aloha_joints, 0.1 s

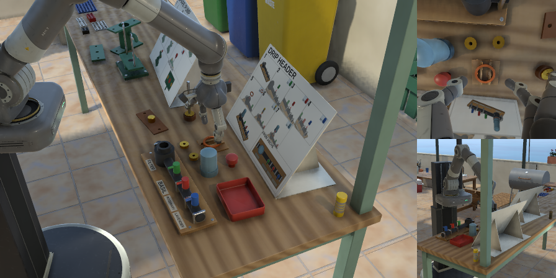R joints 8 34 9 95 -22 61 -123, 640 -1 73, -1 2 -100, -35 94 2, 82, tips 0 -53 176, 30 124 157, 0 51 178, -30 124 157. Torso joints 780. Base. Camera 584 -1206 942, 3 80 -60, 100 -5 -1
[0.134, 0.601, 0.164, 1.649, -0.376, 1.059, -2.151, 0.54, 0.000, -0.053, 0.176, 0.030, 0.124, 0.157, 0.000, 0.051, 0.178, -0.030, 0.124, 0.157, 0.780, 0.000, 0.000, 0.000]

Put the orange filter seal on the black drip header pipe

[0.133, 0.628, 0.163, 1.655, -0.370, 1.020, -2.135, 0.54, 0.000, -0.054, 0.176, 0.030, 0.125, 0.157, 0.000, 0.051, 0.179, -0.030, 0.124, 0.157, 0.780, 0.000, 0.000, 0.000]
